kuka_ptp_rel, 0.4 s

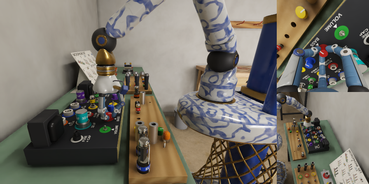R joints -35 36 -28 101 22 49 -15, 516 120 77, 0 0 -100, 98 22 0, 16, tips 0 -14 144, 14 8 144, -16 6 144. Torso joints 555. Base. Camera 435 577 318, -5 -95 -32, -100 5 1

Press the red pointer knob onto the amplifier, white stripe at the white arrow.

PTP_REL {A1 -0.41, A2 -1.60, A3 -0.54, A4 0.10, A5 -0.89, A6 1.27, A7 0.54}
GRIP(36.5)
SET_torso({t1 0.8})
